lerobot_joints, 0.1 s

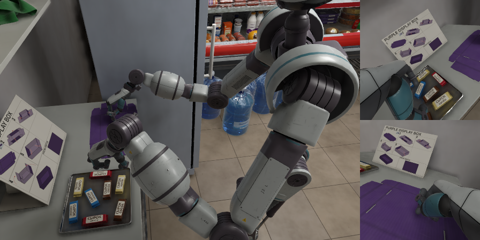R joints 37 13 -6 80 46 -69 -14, 784 -166 18, -3 36 -93, 93 36 11, 0, tips 50 100 103, 29 69 154, 8 43 95. L joints 32 34 -11 117 33 -97 29, 629 281 174, -9 -9 -99, -99 -5 10, 34, tips 23 -20 141, 24 -95 138, 8 -54 93. Torso joints 556. Base. Camera 276 881 948, 12 -75 -65, -99 -15 -1
{"right_j1.pos": 36.7, "right_j2.pos": 13.5, "right_j3.pos": -5.6, "right_j4.pos": 79.5, "right_j5.pos": 45.7, "right_j6.pos": -69.2, "right_j7.pos": -13.8, "right_grip.pos": 0, "right_thumb_x.pos": 50.3, "right_thumb_y.pos": 100.3, "right_thumb_z.pos": 103.1, "right_index_x.pos": 29.1, "right_index_y.pos": 69.0, "right_index_z.pos": 154.0, "right_middle_x.pos": 7.8, "right_middle_y.pos": 43.1, "right_middle_z.pos": 95.2, "left_j1.pos": 31.9, "left_j2.pos": 34.1, "left_j3.pos": -10.9, "left_j4.pos": 117.1, "left_j5.pos": 33.3, "left_j6.pos": -96.8, "left_j7.pos": 28.7, "left_grip.pos": 29, "left_thumb_x.pos": 23.5, "left_thumb_y.pos": -19.8, "left_thumb_z.pos": 141.2, "left_index_x.pos": 23.8, "left_index_y.pos": -94.6, "left_index_z.pos": 138.3, "left_middle_x.pos": 8.3, "left_middle_y.pos": -54.2, "left_middle_z.pos": 93.3, "t1.pos": 556.5, "forward.pos": 0.0, "left.pos": 0.0, "turn_left.pos": 0.0}

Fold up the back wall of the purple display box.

{"right_j1.pos": 36.3, "right_j2.pos": 12.6, "right_j3.pos": -5.5, "right_j4.pos": 79.5, "right_j5.pos": 46.7, "right_j6.pos": -69.7, "right_j7.pos": -13.3, "right_grip.pos": 0, "right_thumb_x.pos": 48.2, "right_thumb_y.pos": 100.7, "right_thumb_z.pos": 102.6, "right_index_x.pos": 31.1, "right_index_y.pos": 71.0, "right_index_z.pos": 155.0, "right_middle_x.pos": 7.8, "right_middle_y.pos": 43.2, "right_middle_z.pos": 95.2, "left_j1.pos": 36.0, "left_j2.pos": 29.5, "left_j3.pos": -15.1, "left_j4.pos": 114.6, "left_j5.pos": 30.2, "left_j6.pos": -98.6, "left_j7.pos": 31.2, "left_grip.pos": 28, "left_thumb_x.pos": 22.5, "left_thumb_y.pos": -20.8, "left_thumb_z.pos": 141.2, "left_index_x.pos": 23.8, "left_index_y.pos": -93.6, "left_index_z.pos": 138.3, "left_middle_x.pos": 8.3, "left_middle_y.pos": -54.2, "left_middle_z.pos": 93.2, "t1.pos": 555.4, "forward.pos": -0.1, "left.pos": 0.0, "turn_left.pos": 0.0}
